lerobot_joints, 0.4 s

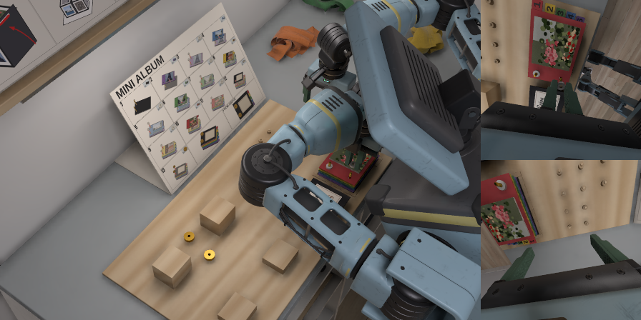R joints 138 45 -102 111 -80 86 -27, 486 -207 102, 0 -1 -100, 100 1 0, 109. L joints 128 -2 -88 106 96 -91 18, 343 -87 96, 2 1 -100, -100 1 -2, 15. Torso joints 333. Base. Camera 15 846 1224, 37 -53 -76, -82 -58 0
{"right_j1.pos": 137.6, "right_j2.pos": 45.3, "right_j3.pos": -101.7, "right_j4.pos": 110.6, "right_j5.pos": -80.2, "right_j6.pos": 86.1, "right_j7.pos": -26.5, "right_grip.pos": 99, "left_j1.pos": 128.4, "left_j2.pos": -1.9, "left_j3.pos": -88.3, "left_j4.pos": 106.1, "left_j5.pos": 95.7, "left_j6.pos": -90.8, "left_j7.pos": 17.7, "left_grip.pos": 14, "t1.pos": 333.3, "forward.pos": 0.0, "left.pos": 0.0, "turn_left.pos": 0.0}

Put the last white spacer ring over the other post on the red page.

{"right_j1.pos": 138.6, "right_j2.pos": 45.4, "right_j3.pos": -101.0, "right_j4.pos": 110.7, "right_j5.pos": -79.5, "right_j6.pos": 86.9, "right_j7.pos": -26.5, "right_grip.pos": 99, "left_j1.pos": 126.8, "left_j2.pos": -1.3, "left_j3.pos": -89.9, "left_j4.pos": 107.5, "left_j5.pos": 93.4, "left_j6.pos": -89.4, "left_j7.pos": 18.4, "left_grip.pos": 9, "t1.pos": 325.0, "forward.pos": -0.2, "left.pos": 0.1, "turn_left.pos": 0.0}
